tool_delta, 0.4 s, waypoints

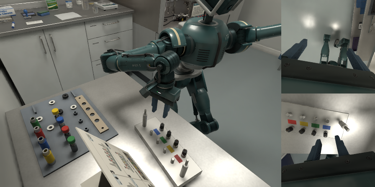R 85 467 465, -1 100 -1, -79 0 61, 38. L 642 317 662, 0 100 0, -94 0 -35, 110. Base. Camera 606, 2 63 77, 100 -3 0

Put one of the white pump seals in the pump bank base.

R553573479499505503500 L500500500 B500500500
